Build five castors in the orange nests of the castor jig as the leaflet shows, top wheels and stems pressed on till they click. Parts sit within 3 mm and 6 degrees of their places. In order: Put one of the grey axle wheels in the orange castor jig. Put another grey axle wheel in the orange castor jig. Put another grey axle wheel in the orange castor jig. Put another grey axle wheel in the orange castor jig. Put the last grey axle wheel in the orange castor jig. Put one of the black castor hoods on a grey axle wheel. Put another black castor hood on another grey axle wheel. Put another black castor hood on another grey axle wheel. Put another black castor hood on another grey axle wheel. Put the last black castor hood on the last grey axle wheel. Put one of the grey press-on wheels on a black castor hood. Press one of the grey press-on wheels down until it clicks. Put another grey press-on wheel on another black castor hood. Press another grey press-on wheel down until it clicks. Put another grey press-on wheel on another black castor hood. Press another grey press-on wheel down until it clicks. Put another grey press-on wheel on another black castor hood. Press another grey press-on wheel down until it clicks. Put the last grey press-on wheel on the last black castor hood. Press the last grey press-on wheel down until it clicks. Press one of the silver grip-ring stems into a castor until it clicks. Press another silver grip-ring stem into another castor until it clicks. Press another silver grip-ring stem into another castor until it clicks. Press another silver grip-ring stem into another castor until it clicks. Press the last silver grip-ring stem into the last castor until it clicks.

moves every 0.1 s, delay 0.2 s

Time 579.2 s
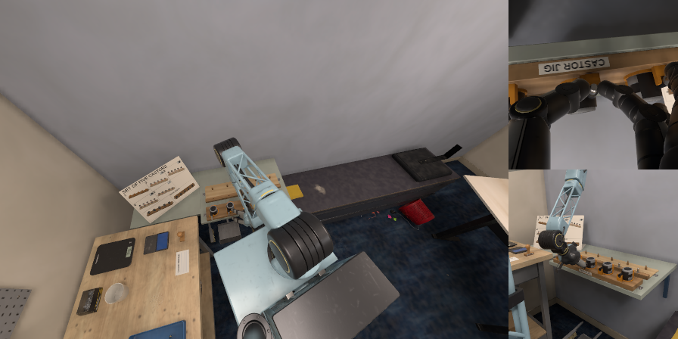C553 R484786371466566567406480472008t500484675i530595676m500515678r470595676e468651386

R501497500t500493500i500515492m500506500r500515492
R504485499i500520489r500520489e504489504
R508473500499500500500t500496501i500519488r500519488e501476505
R511469506494500499500i500515489r500515489e495457503
R511472512489500498500i500510492r500510492
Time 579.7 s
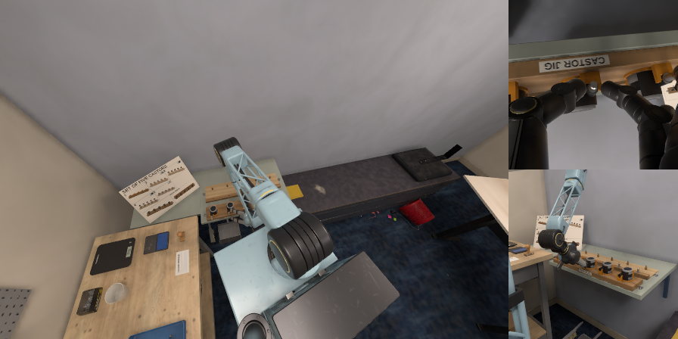C553 R484783371466566567406480472019t500478675i530608670m500521678r470608670e468649387

R510480519485500496500i500507494r500507494
R510489522482500495500
R509494524480500495500
R508495524479500495500i500501499
R508495524479500495500
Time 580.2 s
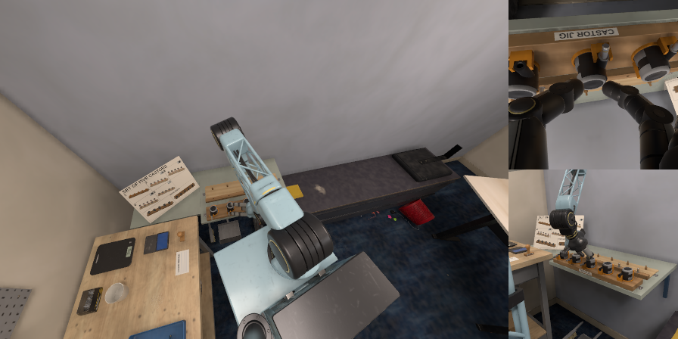C553 R489772377469579553405479475022t500476676i530624658m500522678r470624658e470622389

R508496524479500494500
R508496524479500494500
R507496524480500495500
R507496521483500496500
R506498517486500497500
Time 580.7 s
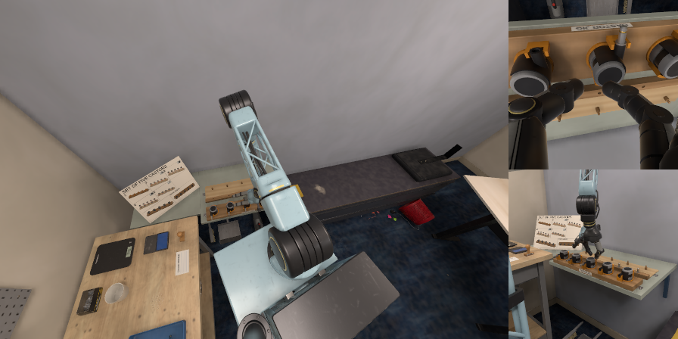C553 R493771388476594523404480482022t500476676i530624657m500522678r470624657e484595391

R504499514488500497500
R503499513489500497500
R504499513490500498500
R504500513491500498500
R504500513491500499500e569515506
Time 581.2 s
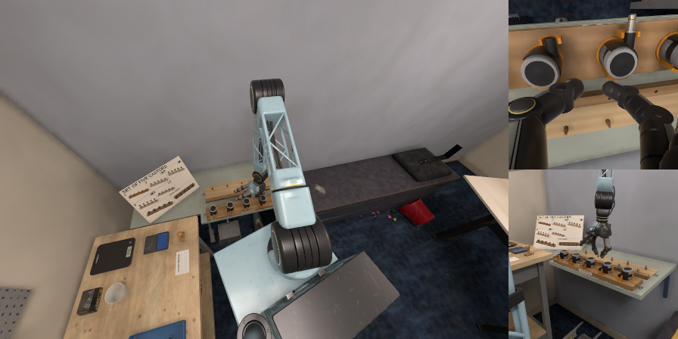C553 R496770395482598502402483486022t500476676i530624657m500522678r470624657e513586396

R503501512491500499500e559518504
R504501513490500498500e549522503
R505503518486500497500e541528503
R506503523483501496500e534534504
R507505524481501496500e525543506
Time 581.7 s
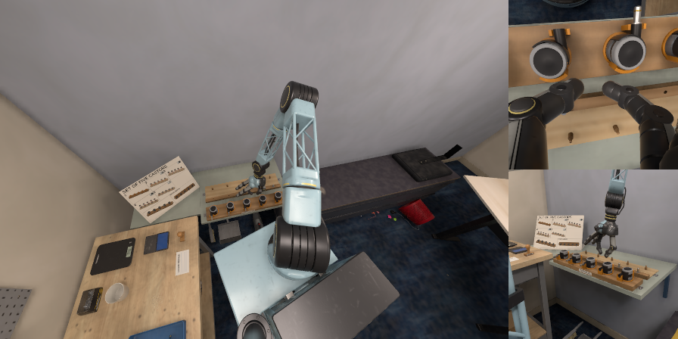C553 R498770401487598485402485489022t500476676i530625657m500522678r470624657e542593399

R508507525480500496500e513546507
R508510525480500496500e501554509
R507511526480500495500
R507511524481500495500
R507511522482500495500
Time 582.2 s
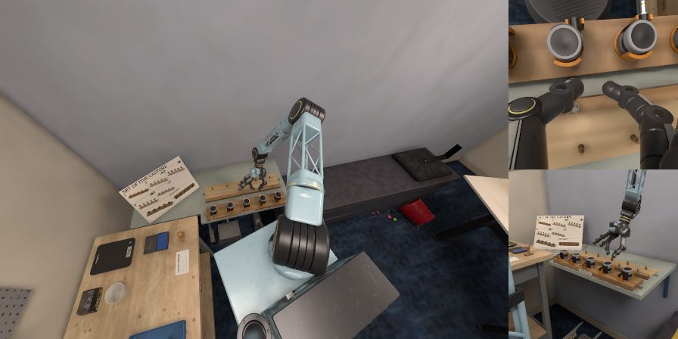C553 R502772413493589455401489493022t500476676i530625657m500522678r470624657e552614402

R506509519485500496500
R505508516488500496500
R503506509493500497500
R501504503497499498500
hold
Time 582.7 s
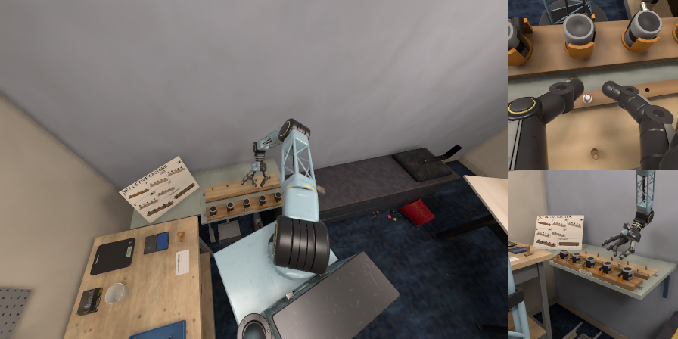C553 R506776422498574432400493496022t500476676i530625657m500522678r470624657e544639403

hold
hold
R500511501
R500520501
R500525500
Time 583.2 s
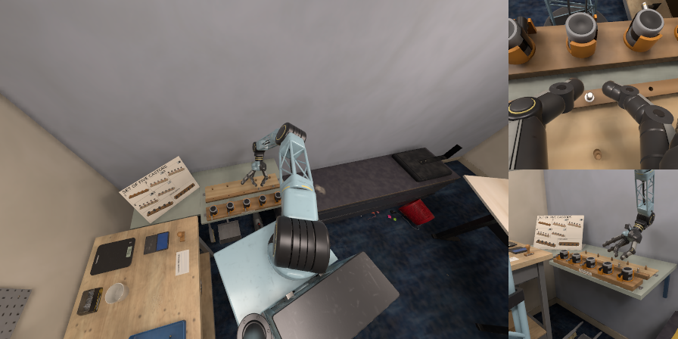C553 R506777424500570429400495496022t500476676i530625657m500522678r470624657e542643403

R500522500t500502500
R501517499t500505500m500496500
R500511499
R500506500t500505500
Rt500505500m500496500
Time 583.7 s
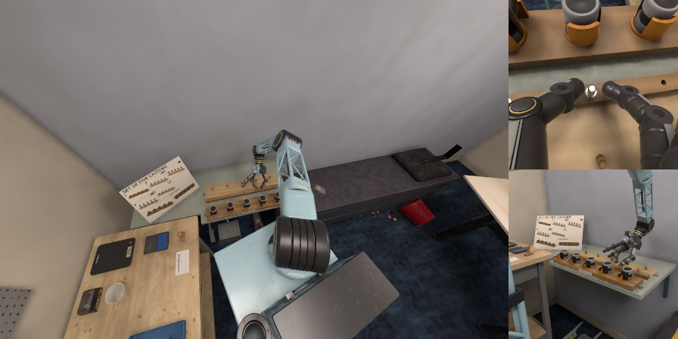C553 R506787424500570429400495496020t500478676i530625657m500521678r470624657e539653402

Rt500505500
Rt500505500m500496500
Rt500501500m500496500
R499495500t500503498i500499501m500495498
R500486500t500509496i500494505m500486494r500494505
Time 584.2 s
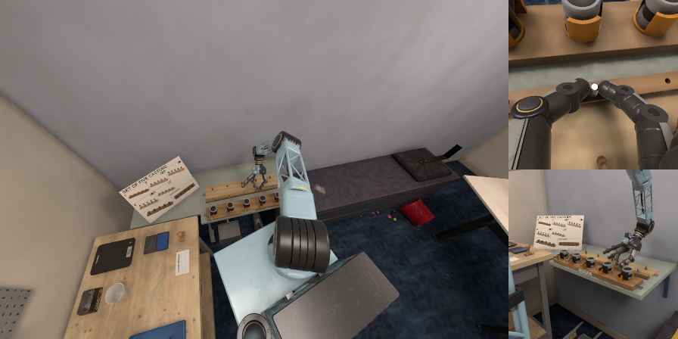C553 R506789424500571429400495496008t500484676i530625657m500516678r470624657e538655402

R500476500503500501500t500516493i500493506m500478489r500493506
R500469499507500502500t500517493i500492506m500477489r500492506
R501467497512501503500i500492506m500477489r500492506e529438502
R502468493515501504500i500492506r500492506
R502473488517500504500i500492505m500476489r500492505
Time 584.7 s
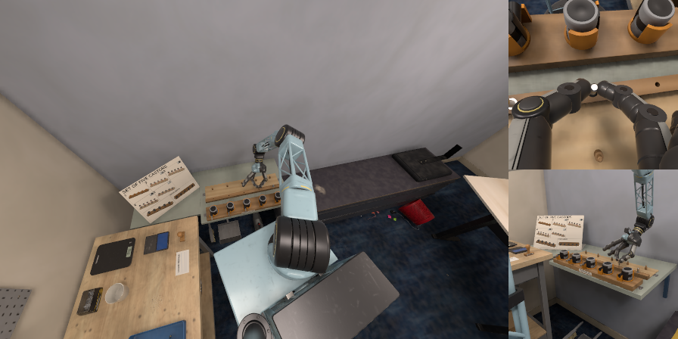C553 R506781424499574432400495495005t500486675i530618662m500514677r470618662e542643403

R503481482518500505500i500492505r500492505
R503489477519500505500i500492505r500492505
R505494473519500505500i500492505r500492505
R504496472519500505500i500492504r500492504
R504498471519500505500i500493503r500493503
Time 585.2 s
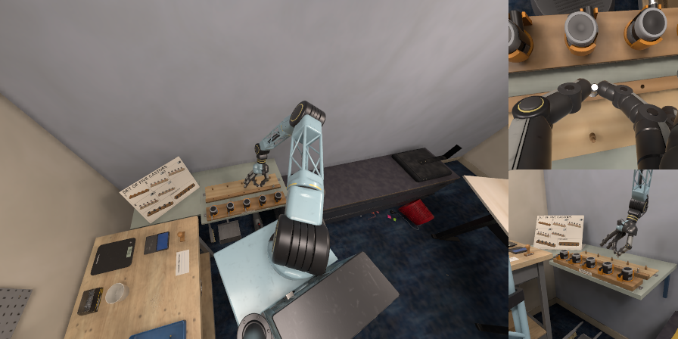C553 R508771418494590457401490493004t500486675i530606671m500514677r470606671e555612401

R503498473519500505500i500495502r500494502e489465492
R503498476516500505500e477471495
R502499478513500505500
R502499480513500504500
R502500480513500503500e436487501
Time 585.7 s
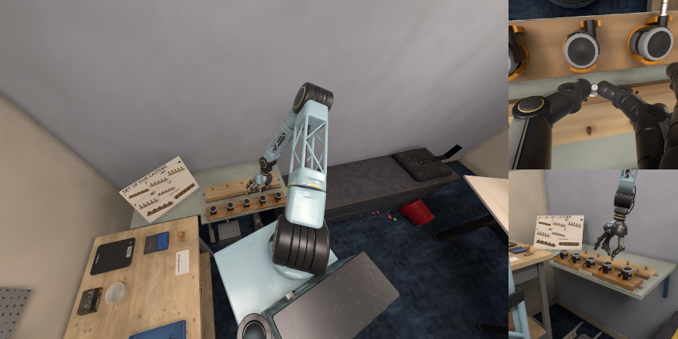C553 R509769405486598488402484489004t500486675i530596675m500514677r470595676e551591397

R502498480514500503500e441494500
R504499479515500503500e455504501
R505500476517500504500e472513504
R505501474518500504500e493524508
R505501472519500504500e515534511
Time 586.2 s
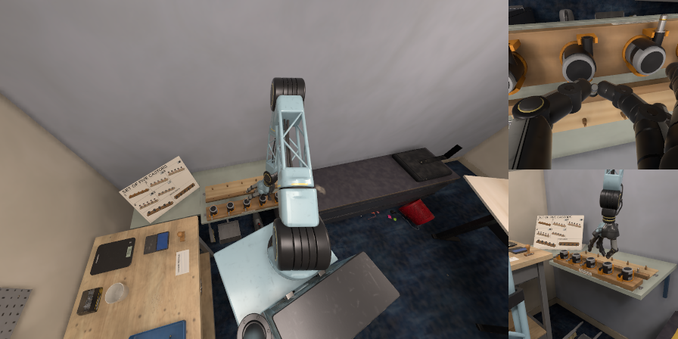C553 R510768395479597511403480485004t500486675i530596675m500514677r470594676e526586397

R505501471520500504500e535543513
R505503471520500504500e552558511
R504505472520500505500e556565510
R504509474518500505500e545572506
R503512476517500505500
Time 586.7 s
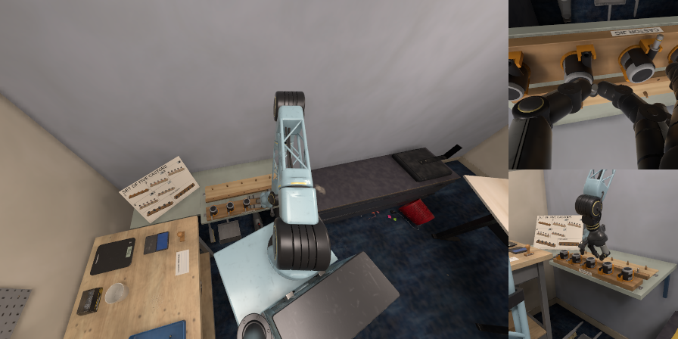C553 R513768382472587541404480479004t500486675i530596675m500514677r470594676e535603402

R502515478515500504500
R502516481513500503500
R501512488508500502500
R501506495504500501500
hold
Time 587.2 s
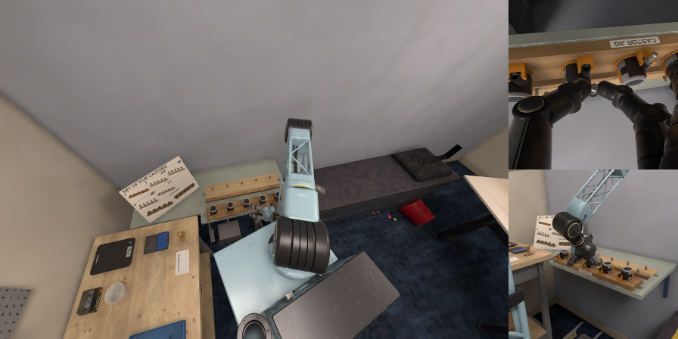C553 R515773371467571562406480473004t500486675i530596675m500514677r470594676e549636403

hold
hold
R500513502500499501500t500517492i500499501m500474487r500500501
R500525505501498501500t500519491m500472486e501519498
R500529507m500471485e501520498
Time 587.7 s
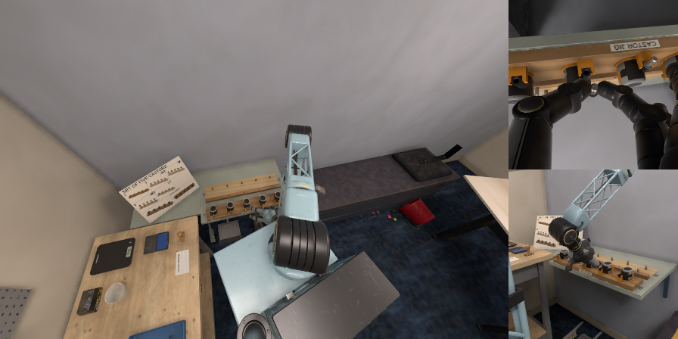C553 R515774370467569565406480473004t500486675i530596675m500514677r470594676e550642403

R500522509500499500500e498513498
R498513510500499500500e498503500
R497506510
R498501510
R498500509
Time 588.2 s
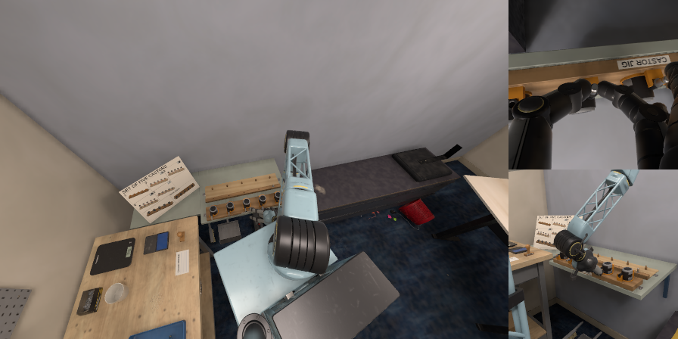C553 R515785374465568564407480470004t500486675i530595676m500514677r470595677e550649402

R498499509
R497499511
R498500512
R498500511
R499500509
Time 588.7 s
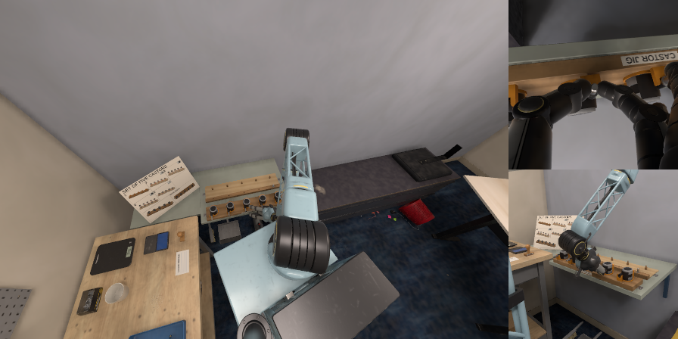C553 R514786379464568564407480470004t500486675i530595676m500514677r470595677e549646402

hold
R499500509
hold
hold
R500500504t500509496m500484494
R501500500t500501500m500499500
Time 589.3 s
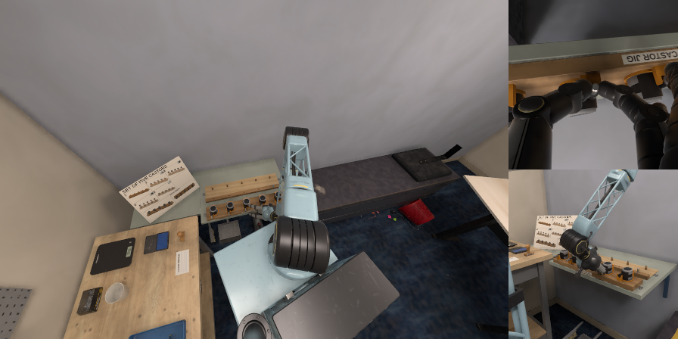C553 R513786380465569563407480470004t500487675i530595676m500514677r470595677e548645403

Rt500499500m500501500
R501500500
R500500500t500499499
Rm500500499
Rt500495500i500502499m500504500r500502499
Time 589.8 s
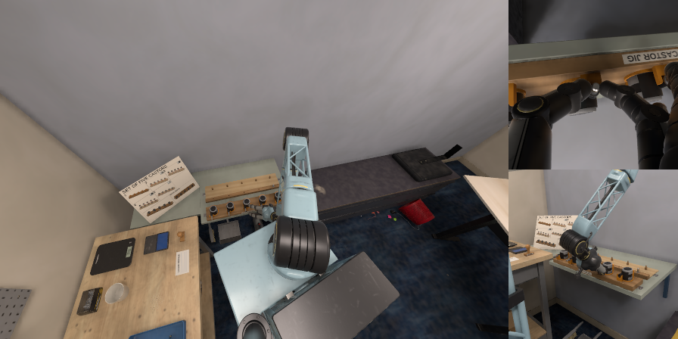C553 R514786379464568564407480470008t500486675i530595676m500517678r470595677e548645402

R501498500t500491501i500515492m500506500r500516491
R504486499i500522487r500519489e505487501
R508474499499500499500t500495501i500521486m500501501r500519488e507472502
R511469504495500498500i500514490r500515489
R511472510490500498500i500509493m500499500r500511491
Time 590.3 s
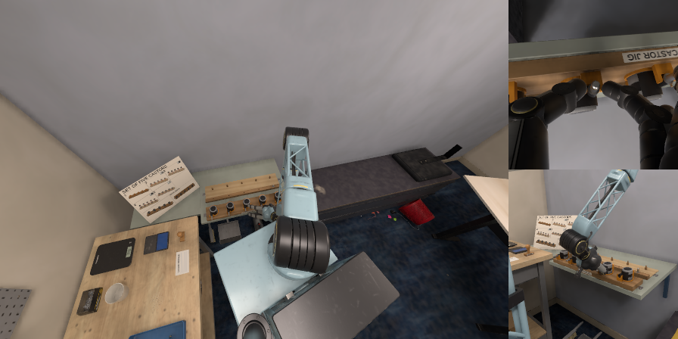C553 R514785379464568564407480470018t500479675i530604672m500521678r470603672e548644403

R510480518485500497500i500505496r500507494
R509489522482500496500i500502498r500504497
R508494524481500495500e485434494
R507495524480500494500i500501499e488440491
R507495524479500494500i500503497
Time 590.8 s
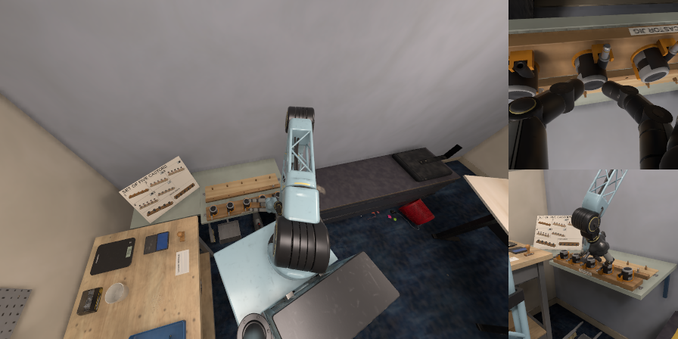C553 R519773385468580551406479474021t500477676i530624658m500521678r470624657e546615403

R507495524479500494500
R507496524480500495500e504466489
R508496524481501495500i500504496e515476490
R507497523481500495500e531486490
R508498523482500495500
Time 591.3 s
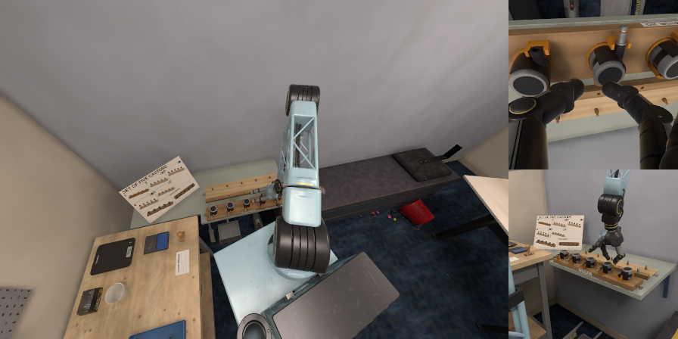C553 R523771396476595522404480481021t500477676i530622659m500521678r470625657e544591398

R508499523482500495500
R508500524482501495500e540515495
R508501524481501495500e521520501
R505502525481500496500
R506504525480500495500
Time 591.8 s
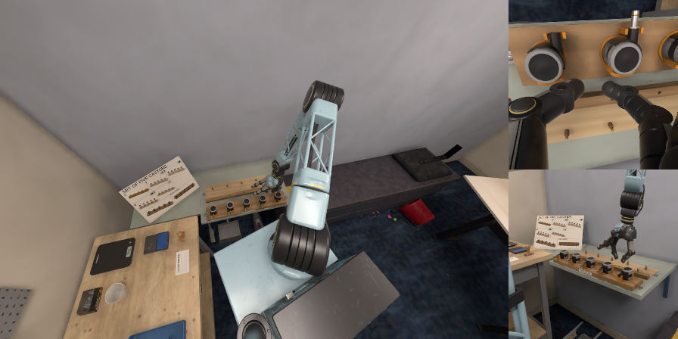C553 R527770406485598492402484487021t500477676i530622659m500521678r470625657e562590394

R508506526480500495500
R508508526481501495500
R507509526481500495500
R507510525481500495500
R506511523482500495500
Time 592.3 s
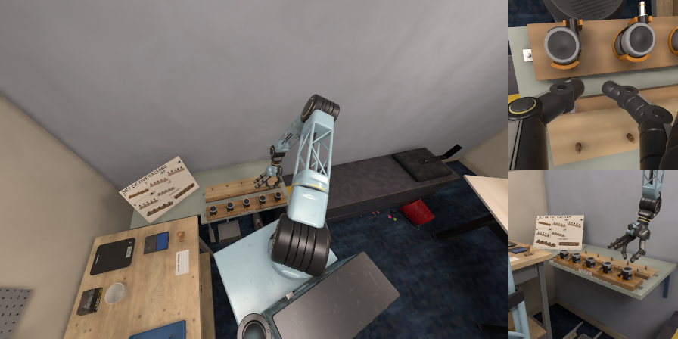C553 R531772418492591459401488492021t500477676i530622659m500521678r470625657e563607398

R507511522483500495500
R505509518486500495500
R504508515488500496500
R503506509493500497500
hold
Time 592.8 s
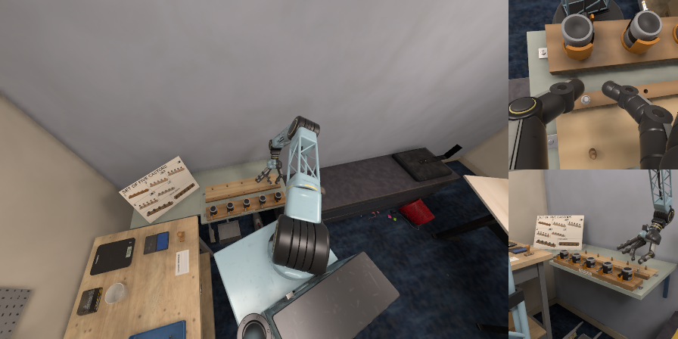C553 R534775429498575434400493496021t500477676i530622659m500521678r470625657e553635402

hold
hold
hold
R500510500
R501520500
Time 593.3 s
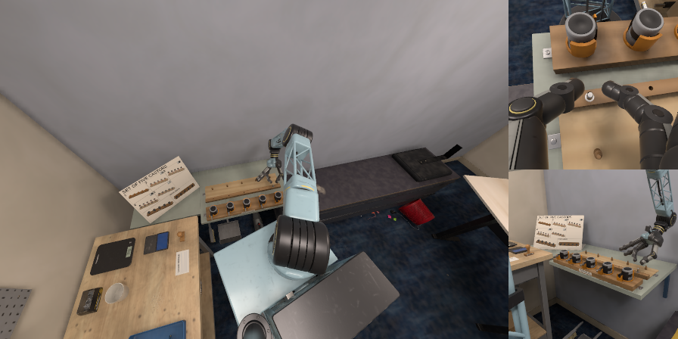C553 R535777431500571429400496496021t500477676i530622659m500521678r470625657e550644403

R501525499
R500522500t500502500i500503498m500499500
R499517500t500505500m500496500
R499511500
R500506500t500505500m500496500
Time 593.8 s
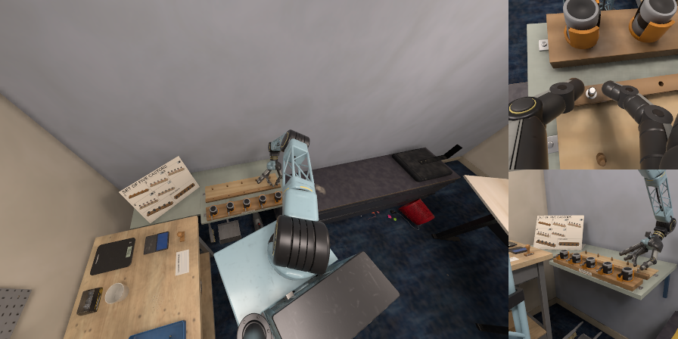C553 R536785431500571429400496496021t500477676i530623659m500521678r470625657e548653401

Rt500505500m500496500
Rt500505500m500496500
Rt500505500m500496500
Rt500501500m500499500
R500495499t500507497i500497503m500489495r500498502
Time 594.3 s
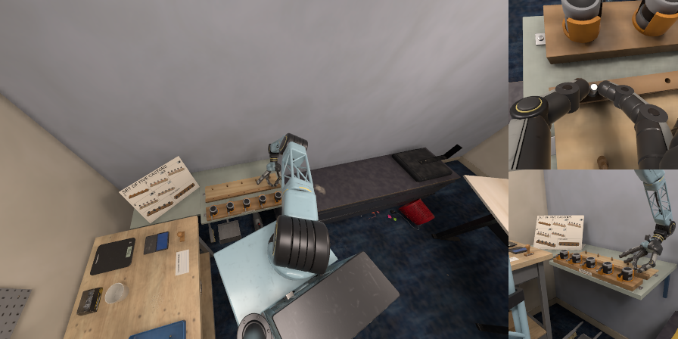C553 R535788431500571429400496496009t500484676i530625657m500516678r470625657e547656401

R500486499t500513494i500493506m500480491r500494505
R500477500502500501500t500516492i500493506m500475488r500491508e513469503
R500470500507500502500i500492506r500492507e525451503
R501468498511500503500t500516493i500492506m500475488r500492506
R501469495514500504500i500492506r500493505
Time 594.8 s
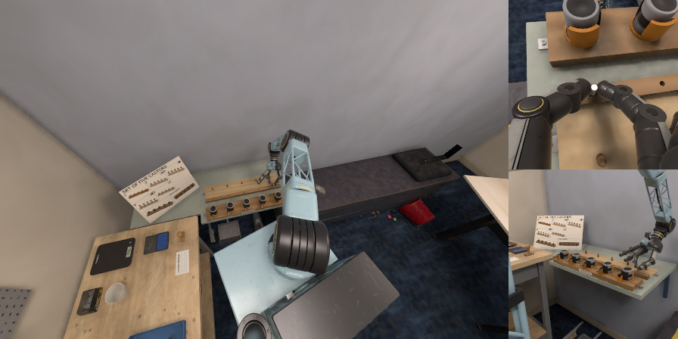C553 R536784431500572430400495496005t500486675i530619662m500514677r470619662e549650401

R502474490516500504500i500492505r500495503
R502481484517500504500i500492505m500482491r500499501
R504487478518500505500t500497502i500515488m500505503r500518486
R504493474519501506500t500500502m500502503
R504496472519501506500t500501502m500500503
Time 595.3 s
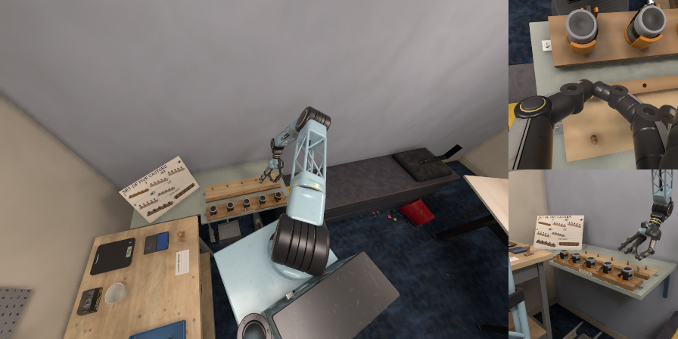C553 R536771428496586450401491494000t500490674i530607670m500507675r470605672e563617400

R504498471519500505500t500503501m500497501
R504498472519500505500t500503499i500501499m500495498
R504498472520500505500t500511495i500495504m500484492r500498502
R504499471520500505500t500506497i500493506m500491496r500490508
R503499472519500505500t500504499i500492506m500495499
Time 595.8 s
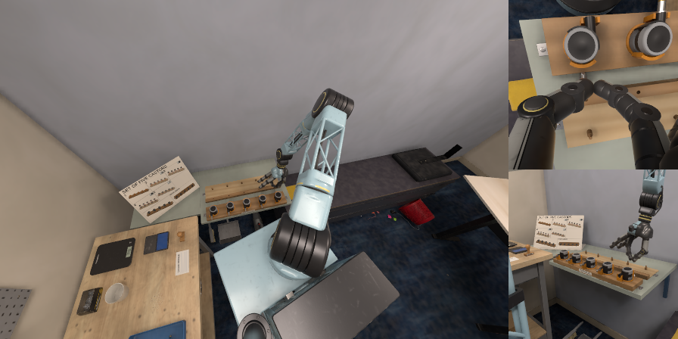C553 R538769415488597481402486490000t500489676i530624657m500509679r470624658e573595392

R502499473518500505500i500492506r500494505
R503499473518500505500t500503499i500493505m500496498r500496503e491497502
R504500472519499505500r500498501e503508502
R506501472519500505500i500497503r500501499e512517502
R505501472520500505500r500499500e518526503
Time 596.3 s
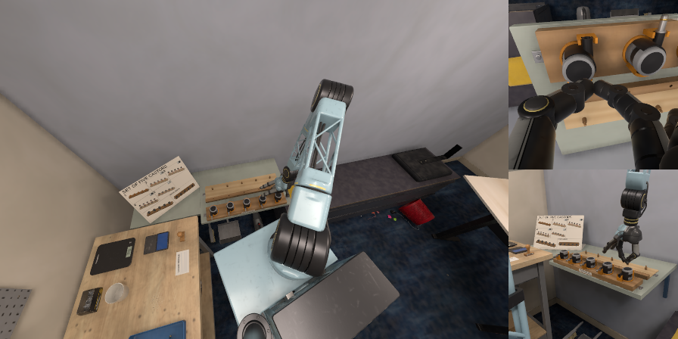C553 R539768403480597510403482485000t500490676i530614665m500509679r470615665e567587391

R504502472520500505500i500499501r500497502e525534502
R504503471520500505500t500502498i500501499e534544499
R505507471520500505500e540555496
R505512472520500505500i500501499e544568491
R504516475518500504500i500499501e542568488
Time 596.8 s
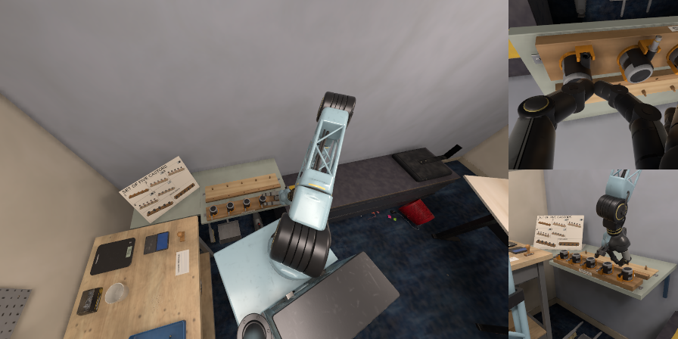C553 R542768388471586543405479478000t500490676i530611668m500509678r470611667e577600392

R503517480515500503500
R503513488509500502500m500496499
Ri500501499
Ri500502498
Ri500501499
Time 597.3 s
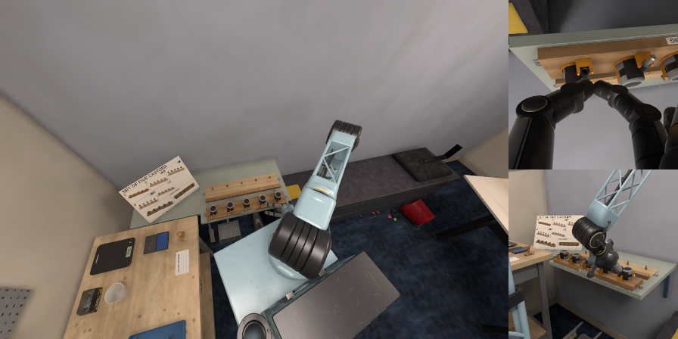C553 R544774377467570564406480473000t500489675i530611668m500509678r470610668e594627387

Ri500499500
R500496500499502501500t500501499m500498499r500501499
R499487502497505501500t500495500i500504497m500504500r500505496
R498480505495509502500t500488500i500511492m500512500r500511491
R497482507493513502500t500485500i500512491m500515500r500513490
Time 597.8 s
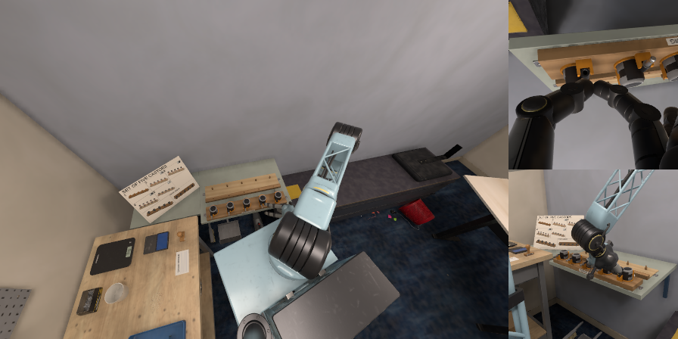C553 R544774377467569564406480473000t500489675i530610668m500509678r470611668e594628386

R498487508491516503500t500489500i500509493r500509493
R498491509490517503500i500505496m500506500e497476499
R498493509490517503500m500501500r500501499
R498494509490517503500
R498495509490517503500
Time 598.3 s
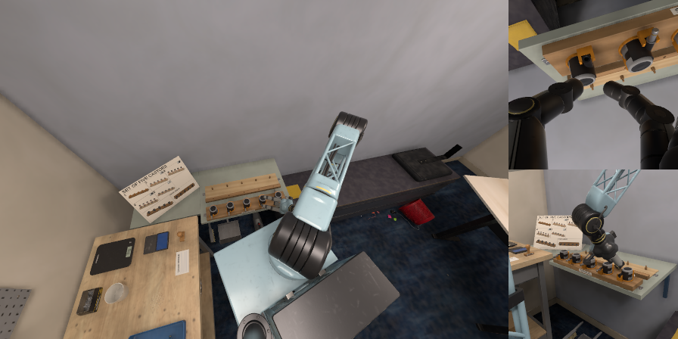C553 R543767380477575562404474495024t500475675i530624658m500523678r470624658e593615387

R498495510490517503500t500501500
R498496509490517503500m500499500e490477501
R498496509490517503500e490477500
R498496509490517503500e489477500
R498496510490517503500e487475501
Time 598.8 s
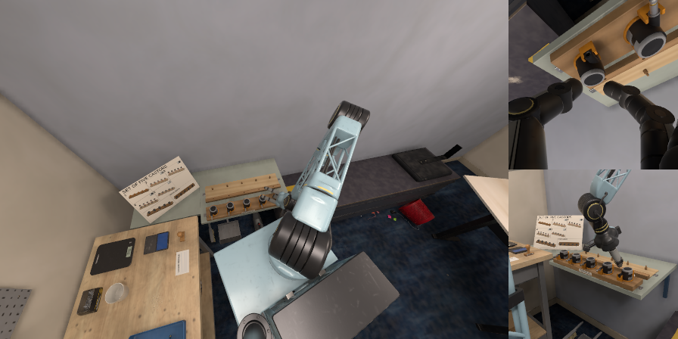C553 R543765385491585552410471532025t500474675i530625657m500523678r470624657e589604387

R498495510490517503500e487476500
R498496510490517503500
R498496510490517503500
R499497510490517503500
R499497510490517503500
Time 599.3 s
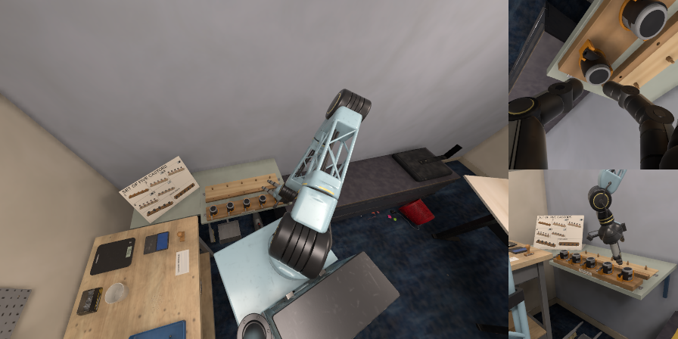C553 R542763389499592540424473559024t500475675i530625657m500523678r470624657e583593387

R499497510490517502500
R499498510491517502500
R498498510491518502500e474486504
R499499509491518501500e471487505
R500499510492518501500e463487507
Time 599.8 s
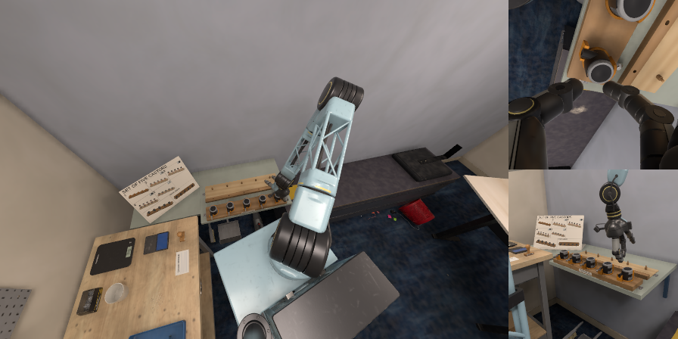C553 R542761394504597522450483585024t500475675i530625657m500523678r470625657e572584388

R499500510493518501500e456489508
R498500510493518500500e450490508
R499500509493516499500e444493508
R500500508495513499500
R499500505496509499500
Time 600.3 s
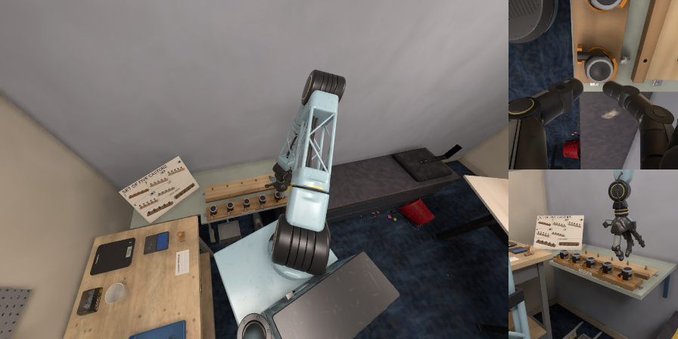C553 R541762398506599508477493597024t500475675i530625657m500523678r470625657e554579391

R500501503497508499500
R499501504497508499500
R500501504497508499500
R499501505497509499500e436511500
R500501506497510498500e443512498
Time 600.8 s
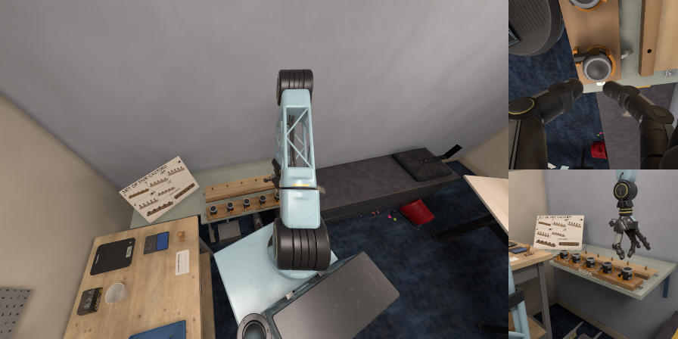C553 R541762401507600498499502600024t500475675i530625657m500523678r470625657e528578394

R501502505497510498500
R500502507496512498500e455518498
R499503508496516497500
R499504509495518496500
R499505509495519496500
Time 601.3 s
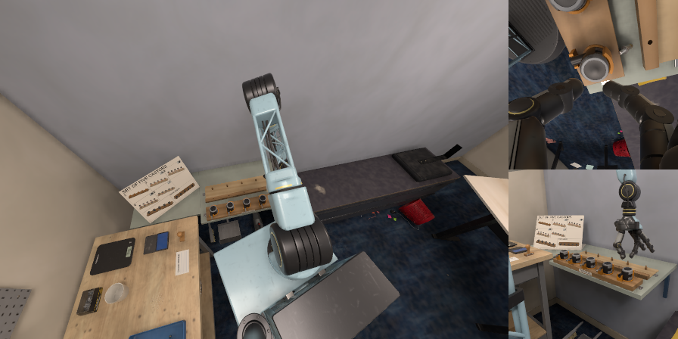C553 R540762404508599492517507598024t500475675i530625657m500523678r470625657e502584393

R499505510495519495500
R500506510496519495500
R499506510496518495500
R499506510496518495500
R499506510496519495500
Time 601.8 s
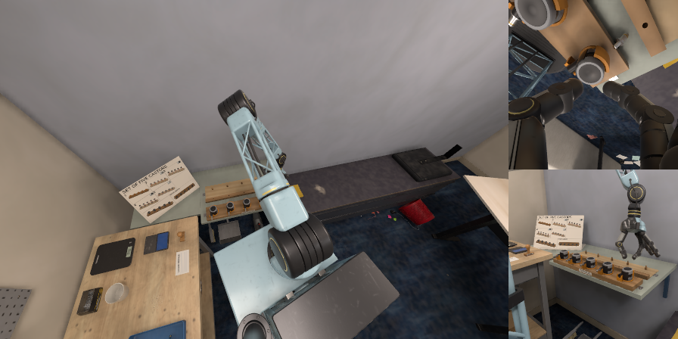C553 R540765409510597480549513586024t500475675i530625657m500523678r470625657e481599391

R499506510496519495500e487530499
R499506510496518495500
R499507509495518495500
R499506509495519495500
R500506510496519496500
